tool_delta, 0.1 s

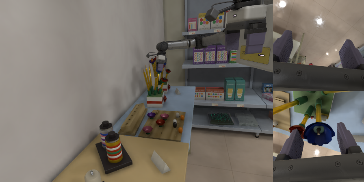R 154 260 1332, -20 96 -19, -7 18 98, 68. L 298 59 507, 0 100 0, -1 0 100, 94. Base. Camera 525, -3 30 95, 100 9 0

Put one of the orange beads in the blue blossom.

R501481477499500500497 L500500500 B500500500
